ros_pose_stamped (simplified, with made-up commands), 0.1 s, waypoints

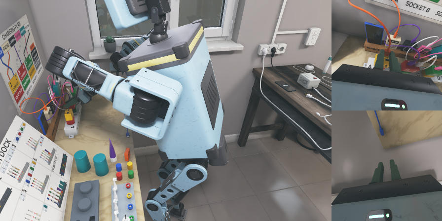R 478 -391 937, 33 -62 -71, 88 47 -1, 19. L 548 46 953, 75 42 -51, 49 -87 0, 15. Base. Camera -177 796 1580, 23 -78 -58, -96 -29 2
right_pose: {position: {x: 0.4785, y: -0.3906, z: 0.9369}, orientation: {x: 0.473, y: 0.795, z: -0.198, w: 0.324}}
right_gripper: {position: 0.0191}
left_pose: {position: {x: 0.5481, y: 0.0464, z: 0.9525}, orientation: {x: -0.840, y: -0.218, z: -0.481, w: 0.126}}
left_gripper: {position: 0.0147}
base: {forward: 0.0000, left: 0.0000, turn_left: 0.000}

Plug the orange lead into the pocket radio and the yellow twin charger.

right_pose: {position: {x: 0.4789, y: -0.3901, z: 0.9371}, orientation: {x: 0.478, y: 0.794, z: -0.191, w: 0.324}}
right_gripper: {position: 0.0199}
left_pose: {position: {x: 0.5473, y: 0.0416, z: 0.9486}, orientation: {x: -0.841, y: -0.219, z: -0.479, w: 0.128}}
left_gripper: {position: 0.0000}
base: {forward: 0.0001, left: -0.0001, turn_left: 0.000}
